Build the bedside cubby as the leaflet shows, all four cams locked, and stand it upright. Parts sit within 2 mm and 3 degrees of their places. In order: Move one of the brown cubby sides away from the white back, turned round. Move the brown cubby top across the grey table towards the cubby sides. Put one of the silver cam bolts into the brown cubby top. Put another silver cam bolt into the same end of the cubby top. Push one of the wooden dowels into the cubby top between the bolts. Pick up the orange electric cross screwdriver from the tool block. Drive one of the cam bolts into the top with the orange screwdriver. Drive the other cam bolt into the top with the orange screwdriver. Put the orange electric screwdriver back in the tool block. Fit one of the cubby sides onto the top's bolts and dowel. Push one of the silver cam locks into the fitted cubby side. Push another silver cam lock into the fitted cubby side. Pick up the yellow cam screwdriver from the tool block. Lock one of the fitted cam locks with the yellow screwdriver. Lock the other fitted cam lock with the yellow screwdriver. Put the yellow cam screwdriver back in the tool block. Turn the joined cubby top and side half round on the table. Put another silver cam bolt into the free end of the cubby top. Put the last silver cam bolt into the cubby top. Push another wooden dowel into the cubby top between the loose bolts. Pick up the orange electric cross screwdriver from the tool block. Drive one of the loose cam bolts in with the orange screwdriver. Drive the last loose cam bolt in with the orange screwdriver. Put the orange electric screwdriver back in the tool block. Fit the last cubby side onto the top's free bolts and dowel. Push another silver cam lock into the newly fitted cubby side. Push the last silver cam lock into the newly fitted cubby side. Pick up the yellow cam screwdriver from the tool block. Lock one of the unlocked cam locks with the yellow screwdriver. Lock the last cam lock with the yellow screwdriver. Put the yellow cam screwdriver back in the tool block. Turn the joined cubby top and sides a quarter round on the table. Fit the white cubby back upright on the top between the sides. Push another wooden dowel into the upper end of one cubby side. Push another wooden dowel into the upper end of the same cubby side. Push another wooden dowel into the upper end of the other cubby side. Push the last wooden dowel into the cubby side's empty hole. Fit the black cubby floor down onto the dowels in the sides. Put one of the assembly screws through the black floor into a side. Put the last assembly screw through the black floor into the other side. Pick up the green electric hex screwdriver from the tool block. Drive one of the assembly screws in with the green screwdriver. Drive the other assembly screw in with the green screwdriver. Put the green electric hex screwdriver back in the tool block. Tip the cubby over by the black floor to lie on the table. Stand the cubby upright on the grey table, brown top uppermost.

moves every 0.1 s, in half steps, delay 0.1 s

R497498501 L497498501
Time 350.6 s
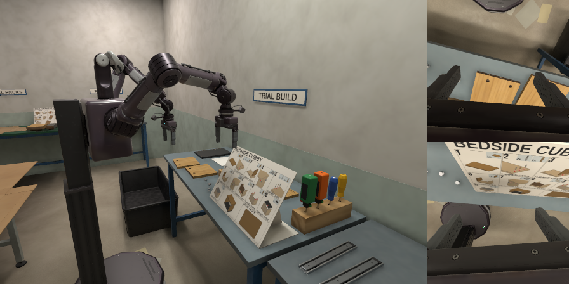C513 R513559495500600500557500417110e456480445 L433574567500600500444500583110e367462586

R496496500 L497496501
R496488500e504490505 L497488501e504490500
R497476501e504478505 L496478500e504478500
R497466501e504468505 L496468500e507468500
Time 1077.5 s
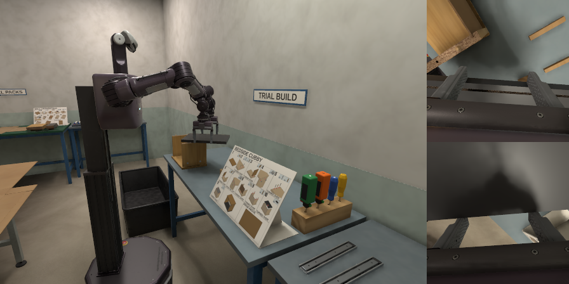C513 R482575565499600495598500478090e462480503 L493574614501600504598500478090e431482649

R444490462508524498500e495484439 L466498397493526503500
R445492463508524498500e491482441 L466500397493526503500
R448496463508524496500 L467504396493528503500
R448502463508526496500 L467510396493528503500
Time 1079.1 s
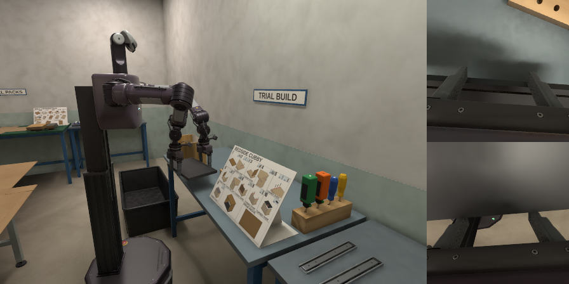C513 R445613540496600497554500416090e465504481 L487612567503600502554500416090e446500616

R514564526506520492500e492566509 L480572469497524505500
R516552523503516492500e491554506 L479562471497520505500
R519536518503510492500 L477546477
R520522516 L472532484496508507500e496536488
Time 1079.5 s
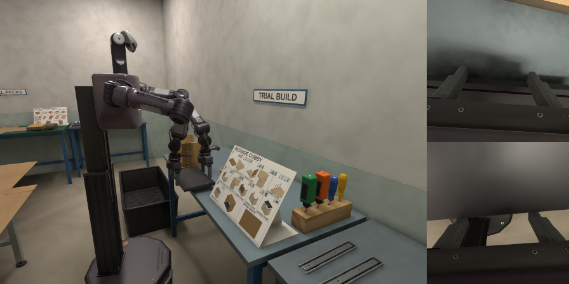C513 R443628542495600498542500409090e463519483 L488627564504600502542500409090e447510608

R522516515 L473526487e496534492
R521514512e494518491 L473524487e494534494
R516506508e491520484 L479516488
R508496506504502493500e494512484 L488506492
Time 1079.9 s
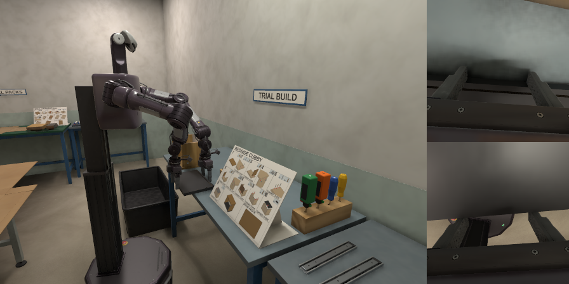C513 R443633543496600498542500409090e461525483 L488632564503600501541500409090e446517607

R500492500 L496500495
R494490498503500495500 L502494501
R491476499 L502476504
R494460498 L501460506
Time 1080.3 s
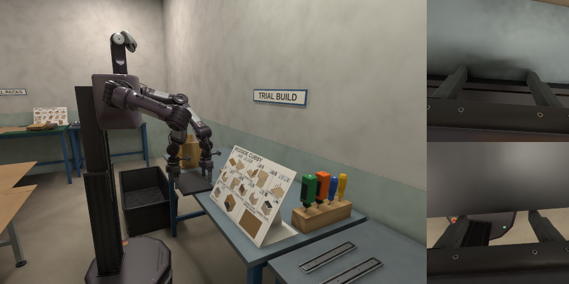C513 R442631542499600500541500409090e461525480 L489631563501600500540499408090e446516606

R497452501 L501452503500500500500
R497454501 L499454502
R497472501 L499470502
hold
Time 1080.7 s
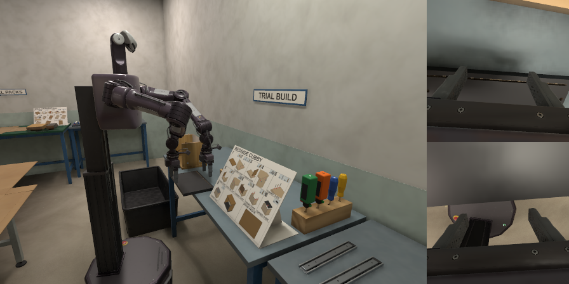C513 R442622542499600500541500409090e461522479 L490622563501600500540499408090e446511609

hold
hold
hold
L496498502
R497498505 L495498504
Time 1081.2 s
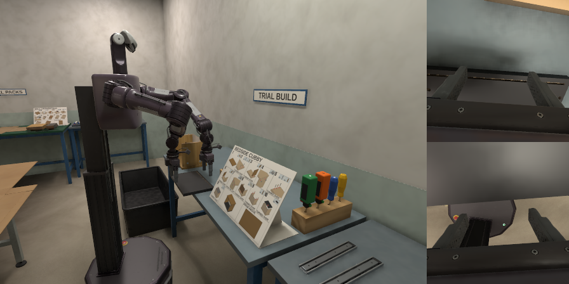C513 R442622542499600500541500409090e461521479 L490622563501600500540499408090e447510609

hold
hold
hold
R506486492500492500500 L497456501
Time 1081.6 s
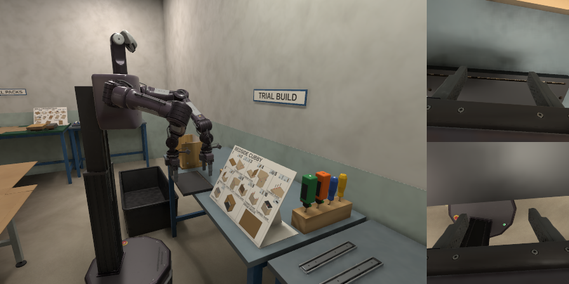C513 R442622543499600500541500409090e462521479 L489622564501600500540499408090e447510610

R515472481500484500500 L497420501
R526456469500476500500e500456464 L499438502
R532446459500470500500e496448456 L496478502
R539442456500468500500e492444451
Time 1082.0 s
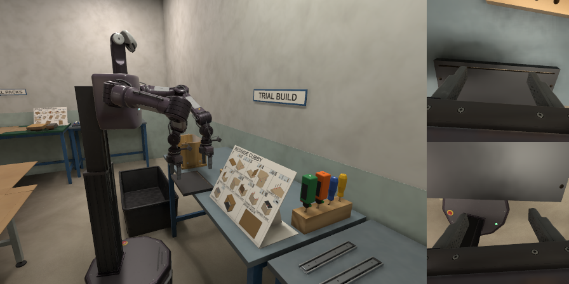C513 R446615538499600500554500416090e462516474 L489611564501600500540499408090e447503613

R539442456500466500500
R539442456500466500500 L497500501
R536442457500466500500
R536440457498466499500
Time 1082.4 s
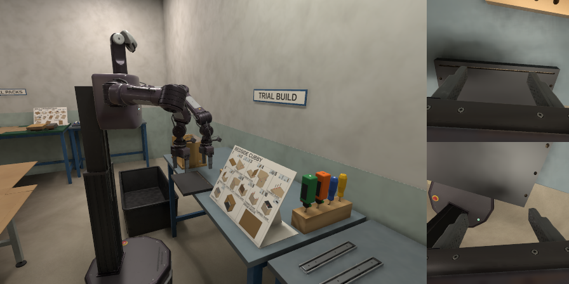C513 R456602528499600500574501432090e459504462 L489611564501600500540500408090e447503613

R538440458498466499500
R538442458500466500500
R538442458500466500500e471454464
R536442457500466500500e472446474
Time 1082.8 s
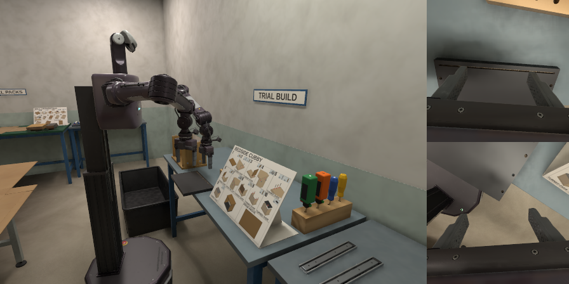C513 R464589518499600500589501454090e452496452 L489611564501600500540500408090e447503613

R537440460500466500500e473450479
R537440460498466499500e473452482
R538442458498466499500
R536442457500468500500e473474482
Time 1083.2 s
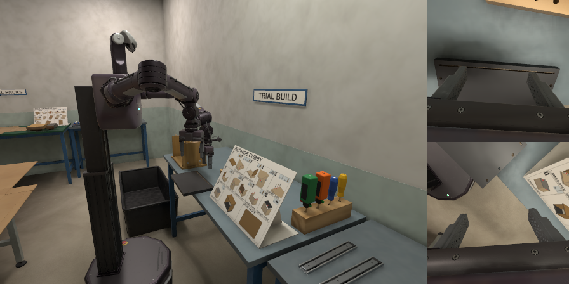C513 R473576508500600500598500479090e445485446 L489611564501600500540500408090e447503613

R536440457500466500500e475466488
R538440458498466499500e480466494
R537444460498468499500e485474497
R528454469500474500500e488478499
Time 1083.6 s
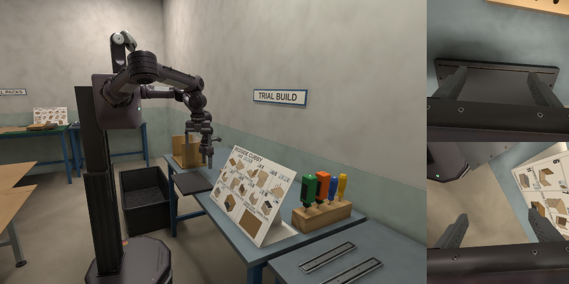C513 R482563498500600500600500504090e439478442 L489611564501600500540500408090e447503613

R519466479500480500500e492476504
R508482488e498484506
Re501492506
hold
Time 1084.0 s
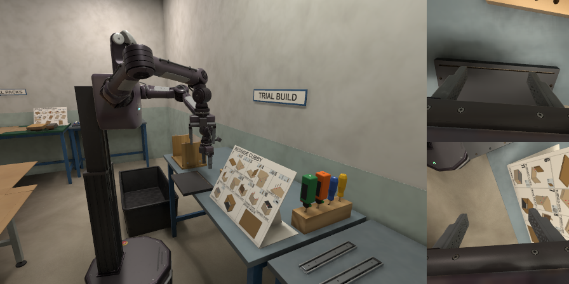C513 R486558494500600500599500516090e436474441 L489611564501600500540500408090e447503613

R498498503
B500499501
B501495508
B504486521
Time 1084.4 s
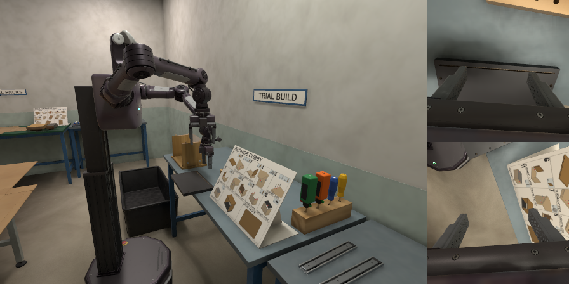C513 R486558494500600500599500516090e436473442 L489611564501600500540499408090e447503613

B507476535
B509466548
B511460558
B513455566
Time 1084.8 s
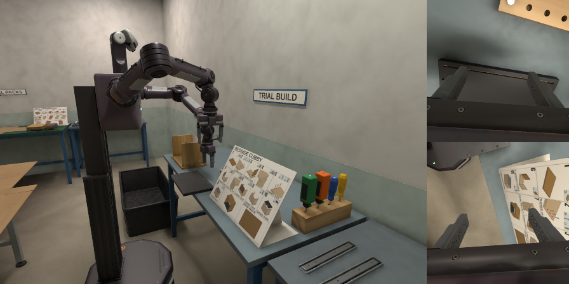C513 R497557499500600500596500528090e451473440 L492611568501600500551499414090e444503612

B515453570
B515452571
B514454568
B512458563
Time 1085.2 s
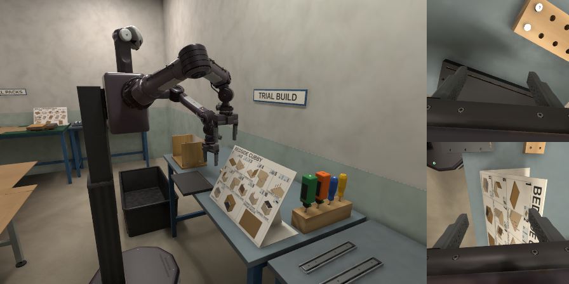C513 R518558510500600500587500550090e489473444 L496611576501600500570500428090e438503608

B511465554
B508472542
B505480529
B503490515
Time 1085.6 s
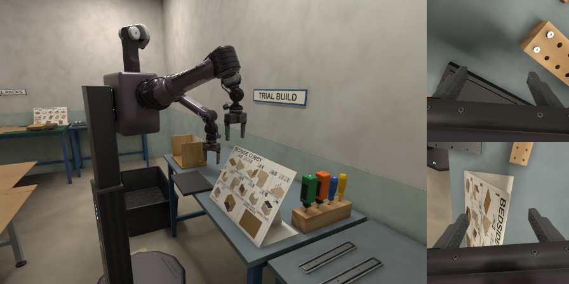C513 R527558519500600500580500561090e506473449 L497611582501600500578500438090e435503606

B500495508
B497491514
B494481529
L500498496 B492471543
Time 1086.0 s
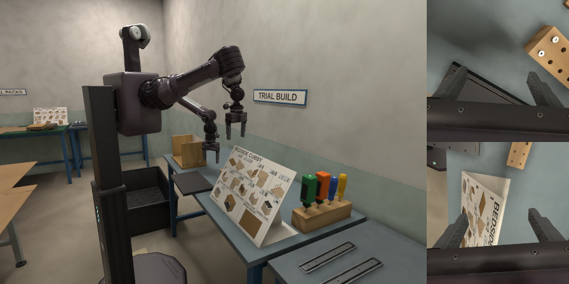C513 R527557522500600500577500564090e511473450 L495611584501600500581499442090e434503604

B491463554
B490457563
B489454569
B489452572
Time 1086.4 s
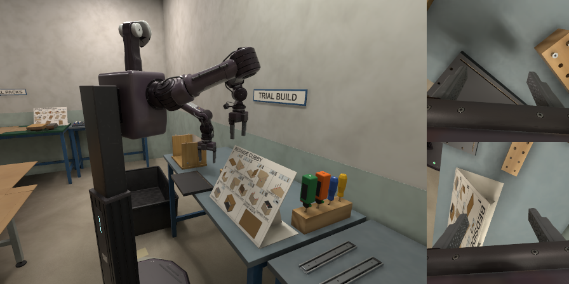C513 R532558528500600500564500577090e525473455 L488611583501600501590500457090e425503595

B490453571
B490456567
B491461560
B492467550
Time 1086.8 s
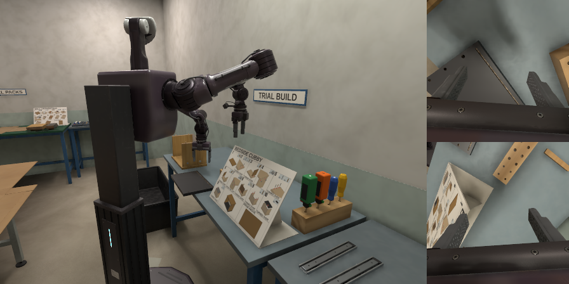C513 R534558539500600500547500589090e544473466 L480611583501600501597500477090e415503581

B494475538
B496484525
B498493511
hold
